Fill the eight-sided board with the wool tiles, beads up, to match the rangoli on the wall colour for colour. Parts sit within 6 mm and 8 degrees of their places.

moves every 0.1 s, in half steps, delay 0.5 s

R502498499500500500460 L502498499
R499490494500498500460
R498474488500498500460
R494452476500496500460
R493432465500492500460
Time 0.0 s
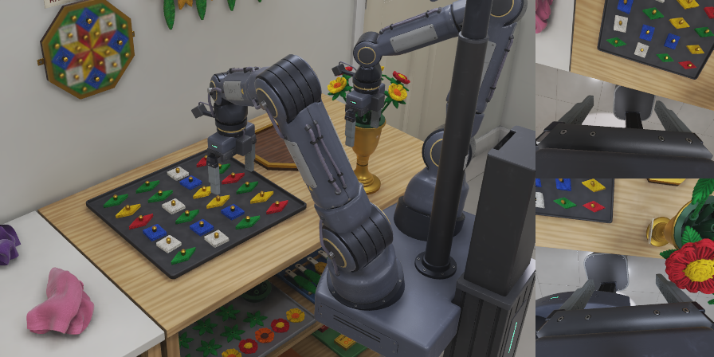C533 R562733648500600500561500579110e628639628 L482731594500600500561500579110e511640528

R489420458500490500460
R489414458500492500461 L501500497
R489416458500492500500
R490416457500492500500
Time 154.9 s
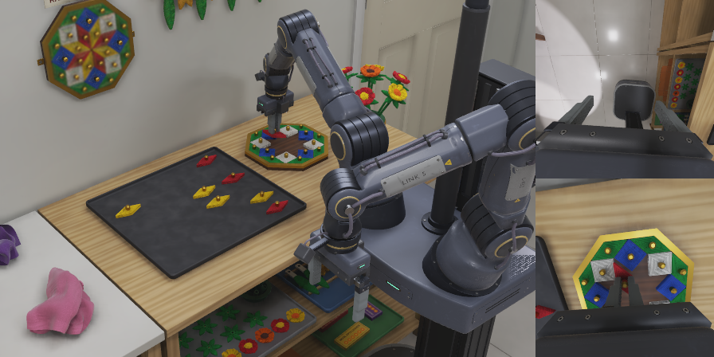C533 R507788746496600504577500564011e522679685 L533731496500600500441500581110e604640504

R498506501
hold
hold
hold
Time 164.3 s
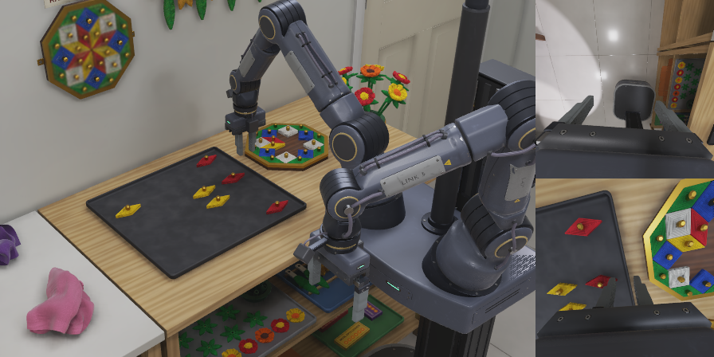C533 R481783700499600500585501552031e509662662 L533731496500600500441500581110e604640504

R503512501
R503502501
hold
hold
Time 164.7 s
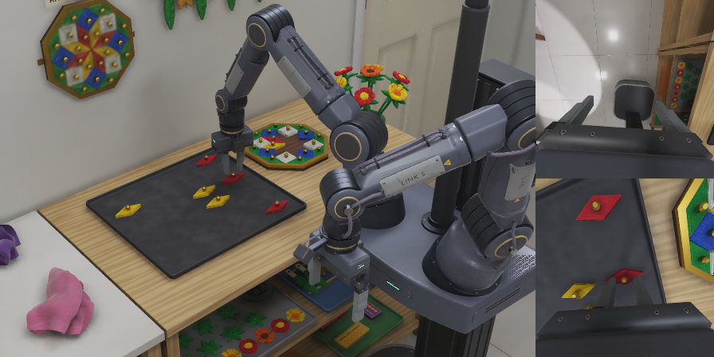C533 R477792694500600500589500546031e503667660 L533731496500600500441500581110e604640504

R503498501500500500477
hold
hold
hold
hold
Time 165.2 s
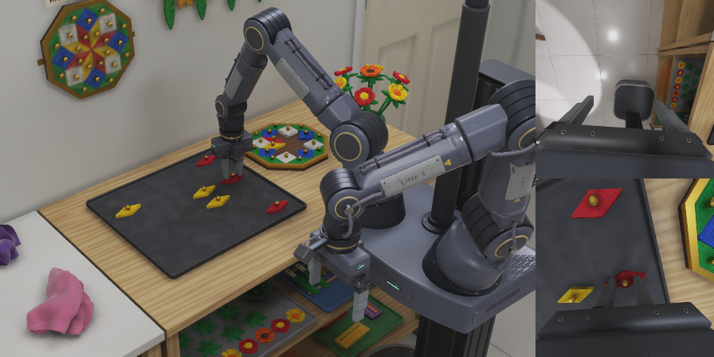C533 R477793694500600500589500546031e502668661 L533731496500600500441500581110e604640504

hold
R504484500498500501496
R504464500498500501504
R514444513500496500500
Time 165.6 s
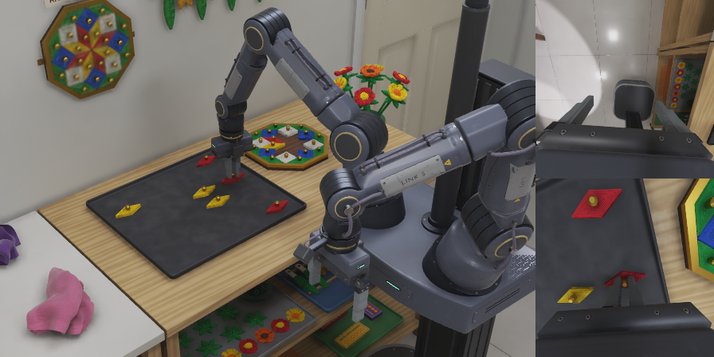C533 R477793694500600500589500546011e502668661 L533731496500600500441500581110e604640504

R533434535500490500500
R553442555500482500500
R568462570500474500500
R576480577500468500500
R579492582500466500500
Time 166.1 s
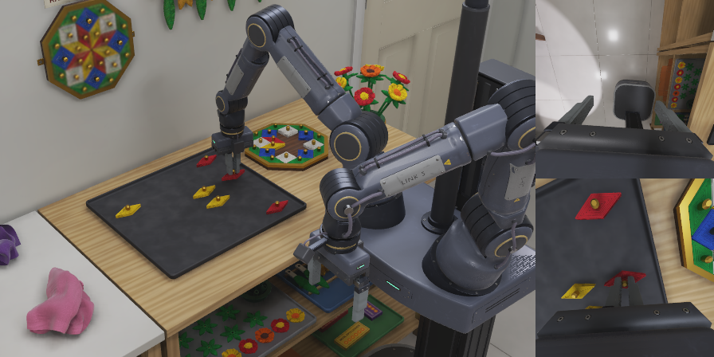C533 R478785696500600500588500548011e505664659 L533731496500600500441500581110e604640504

R578498581500468500500
R579502582500468500500
R573506576500470500500
R567510568502476499500
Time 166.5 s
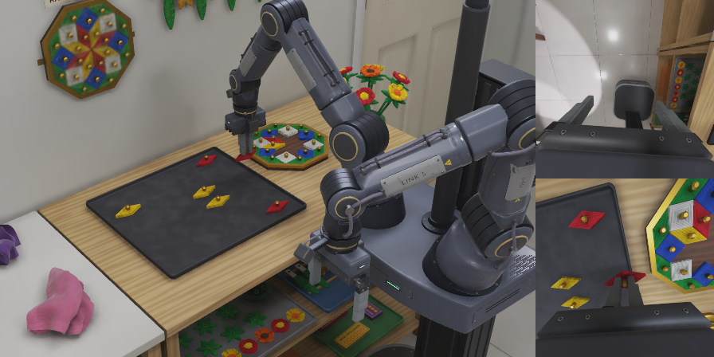C533 R490779708500600500579500561011e514660664 L533731496500600500441500581110e604640504

R547516549502484499500
R528524526
R512524509
R504520503
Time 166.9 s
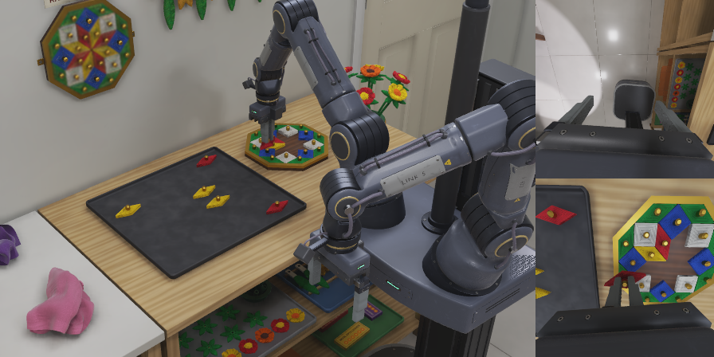C533 R507780726500600499562501579011e521663673 L533731496500600500441500581110e604640504

R501510502
R502504499
hold
hold
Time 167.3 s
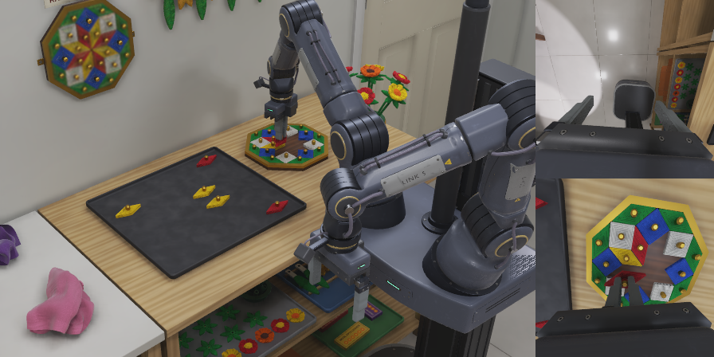C533 R513784731500600500558500582011e523668678 L533731496500600500441500581110e604640504

R502510499
R503522496499502503500
R503526496
R502520499
R498514496
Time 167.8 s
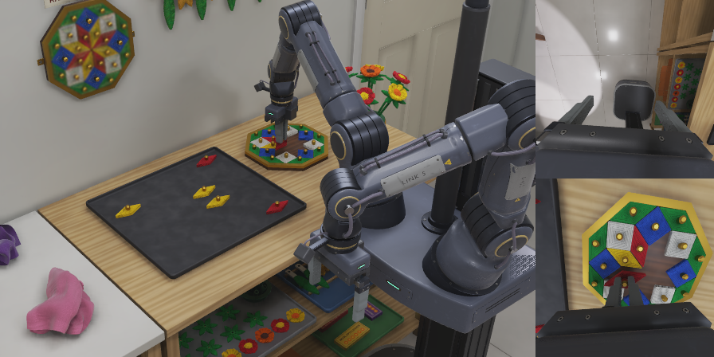C533 R513785731500600500558500581011e522669679 L533731496500600500441500581110e604640504

R495508496
R497506495
R501506497
hold
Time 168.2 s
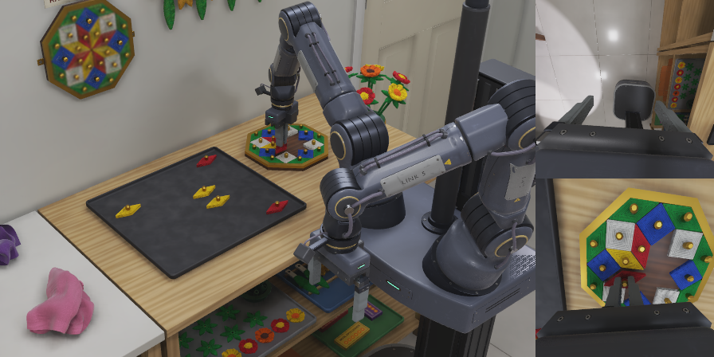C533 R513790731499600499559501581011e522672681 L533731496500600500441500581110e604640504

hold
hold
R502498499500500500520
hold
